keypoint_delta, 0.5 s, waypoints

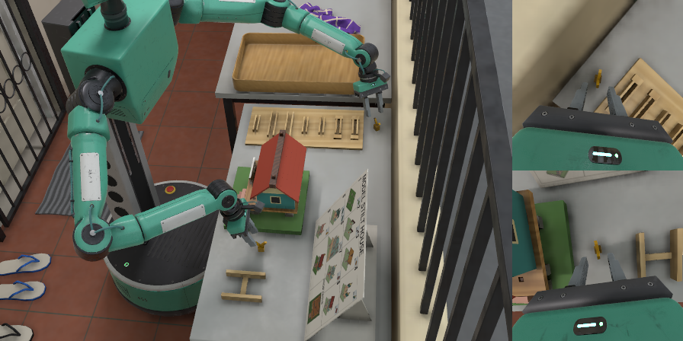R -139 1526 1129, 34 94 -3, -8 0 -100, 38. L 295 1527 1656, 15 92 -37, -92 -1 -39, 38. Base. Camera 1595, -6 74 67, 100 8 0

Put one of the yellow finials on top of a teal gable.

R518550498499499501501500501 L500500500 B500500500
